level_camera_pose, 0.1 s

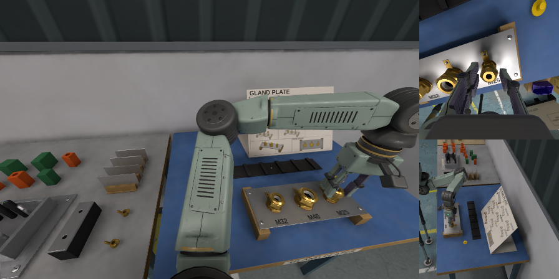R 372 352 244, 0 100 0, 99 0 -17, 42. Base. Camera 1323, 0 58 81, 100 0 0
R593588311500600500599500483042 B500500500

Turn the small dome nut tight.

R593588311500600500595500531042
